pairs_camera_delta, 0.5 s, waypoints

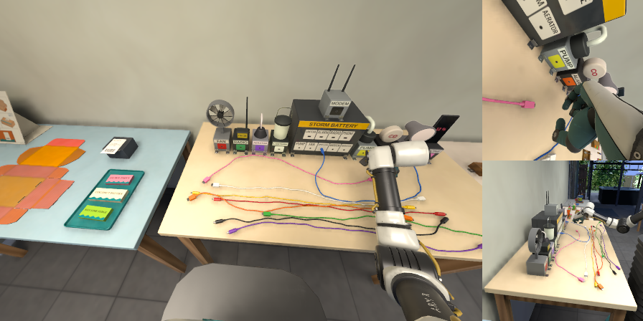R 598 42 644, 50 68 53, 27 -71 65, 8, tips 18 30 107, 18 64 108, 7 43 74, -10 40 66, -22 39 60. Base. Camera 582, -1 -68 -74

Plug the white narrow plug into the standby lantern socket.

position x=+81 y=+28 z=-17 rotation rx=-1.4 ry=-2.0 rz=-25.9 grip=+1 thumb thumb_x=+0 thumb_y=+0 thumb_z=+0 index index_x=+0 index_y=+0 index_z=+0 middle middle_x=+0 middle_y=+0 middle_z=+0 ring ring_x=+0 ring_y=+0 ring_z=+0 little little_x=+0 little_y=+0 little_z=+0 | base forward=-1 left=-1 turn_left=+0.0
